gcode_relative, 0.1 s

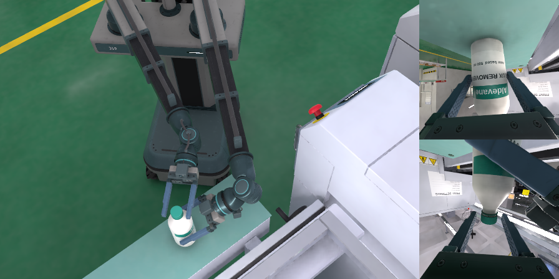R 893 228 1109, 100 2 0, -2 100 0, 56. L 890 223 995, 37 -80 -48, 91 41 1, 80. Camera 1350 493 2229, -53 -16 -84, -15 98 -9

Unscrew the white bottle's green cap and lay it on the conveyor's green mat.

T1 G91 G1 X0.3 Y0.3 Z-0.1 A0.0 B0.0 C0.0 S16.0
T2 G91 G1 X0.0 Y0.0 Z0.0 A0.0 B0.0 C0.1 S40.0
